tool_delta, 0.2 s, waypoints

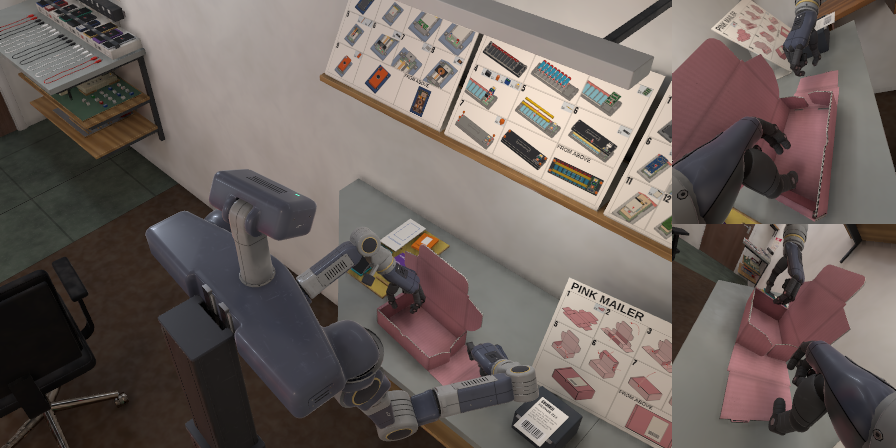R 295 1495 1035, -9 96 27, -29 -28 91, 29, tips 15 17 107, 16 78 108, 6 44 74, -9 40 65, -21 39 59. L 120 1451 1223, -3 100 -4, -97 -2 22, 34, tips 15 -23 124, 23 -72 125, 6 -72 125, -10 -40 66, -21 -39 59. Base. Camera 1545, -3 68 73, 100 5 0

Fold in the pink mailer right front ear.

R494476509501500501500t501499500i500500500m500500500r500500500l500500500 L485482519502490563499t500500500i500502500m500501500r500500501l500499500 B500500500
